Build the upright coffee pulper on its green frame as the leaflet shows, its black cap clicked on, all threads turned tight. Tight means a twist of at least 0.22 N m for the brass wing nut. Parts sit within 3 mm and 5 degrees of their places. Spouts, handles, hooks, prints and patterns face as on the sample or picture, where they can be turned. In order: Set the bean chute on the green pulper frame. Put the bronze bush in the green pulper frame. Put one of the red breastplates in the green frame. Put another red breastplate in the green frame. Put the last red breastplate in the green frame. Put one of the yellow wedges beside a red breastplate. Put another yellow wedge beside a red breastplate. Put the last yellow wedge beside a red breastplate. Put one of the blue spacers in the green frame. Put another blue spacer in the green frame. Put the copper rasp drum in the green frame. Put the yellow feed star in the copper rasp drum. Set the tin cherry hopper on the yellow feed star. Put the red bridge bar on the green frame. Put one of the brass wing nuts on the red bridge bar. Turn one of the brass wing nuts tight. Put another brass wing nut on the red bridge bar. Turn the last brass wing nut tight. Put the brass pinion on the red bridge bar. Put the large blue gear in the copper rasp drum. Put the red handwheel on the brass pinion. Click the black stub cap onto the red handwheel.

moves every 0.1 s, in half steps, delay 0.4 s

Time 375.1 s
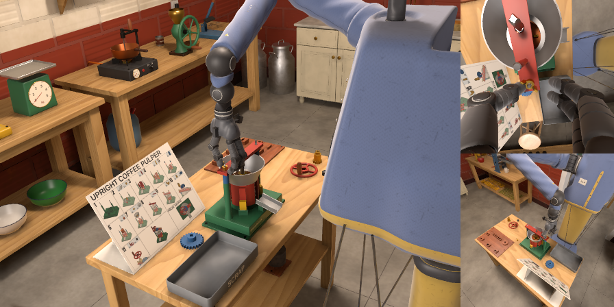C528 R489700597499600500571500429042t500466677i515531678m485531678e542563678

Rt500507499
Rt500509499
R514502504t500511498
Rt500512498
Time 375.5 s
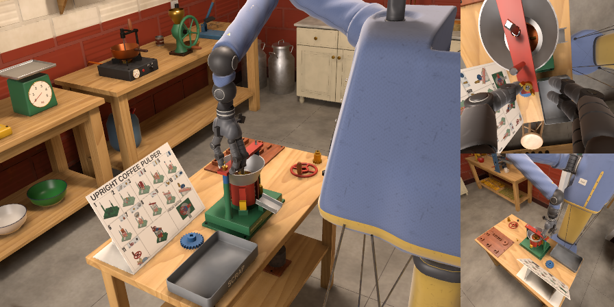C528 R491699597499600499569500427048t500460678i515531678m485531678e543564679

R505500502t500513498
R497500503t500514497
R493500501t500513497
R492496499t500511497
R495490496t500509498
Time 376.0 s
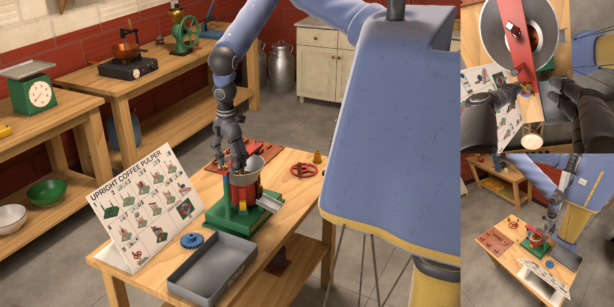C528 R491700598499600499569500427047t500461678i515531678m485531678e544564679

R498482495t500507498
R502476495
R504472495t500503499
R502480496t500500499e505486498
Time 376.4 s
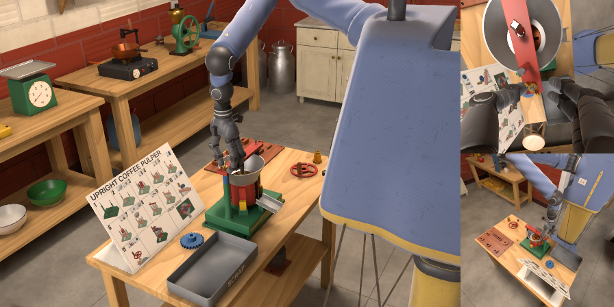C528 R489699599500600500567500426037t500471676i515531678m485531678e543564678

Rt500494501
Rt500493502
Rt500494502
R502494496t500502501i500496500m500496500
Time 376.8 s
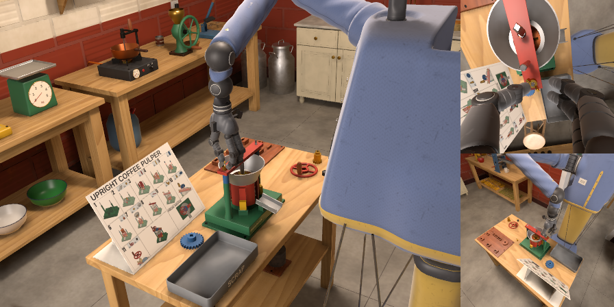C528 R489695599500600500567500426032t500476675i515531678m485531678e543561678

R502466496i500495500m500495500
R502438501t500505500i500495500m500495500
R495424526t500505500i500495500m500495500
R489434554t500501500i500499500m500499500e558462521
